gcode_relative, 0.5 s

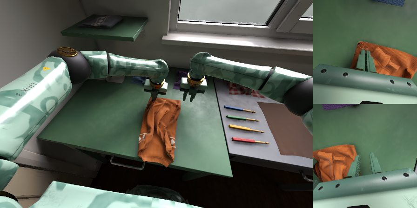R 581 -103 824, 1 0 -100, 0 -100 0, 26. L 592 81 792, 10 13 -99, 0 -99 -13, 2. Base. Head 8 52. Camera 183 10 1267, 61 8 -79, 14 -99 0

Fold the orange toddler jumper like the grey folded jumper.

T2 G91 G1 X1.0 Y1.9 Z-7.1 A0.0 B0.0 C0.0 S0.0
